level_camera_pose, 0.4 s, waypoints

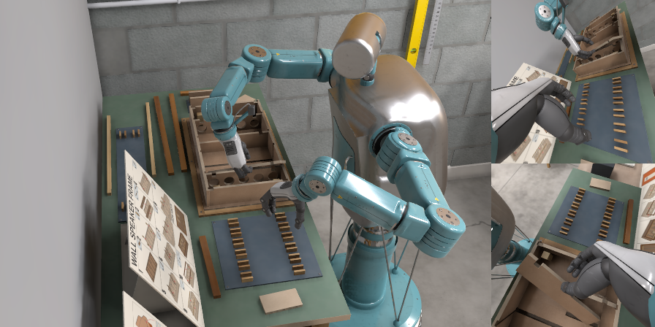R 12 1085 1418, 34 75 57, 6 59 -81, 22, tips 15 28 124, 21 65 125, 4 65 126. L 104 1024 1115, 0 100 0, 78 0 -63, 65, tips 15 -7 125, 21 -87 125, 4 -87 125. Base. Camera 1197, 0 61 79, 100 -1 0
R503771604534575557506559419022t500500500i500500500m500500500 L526756529500600500578500437065t500500500i500500500m500500500 B500500500

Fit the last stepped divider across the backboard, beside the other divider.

R505776606534575557506559419020t500501500
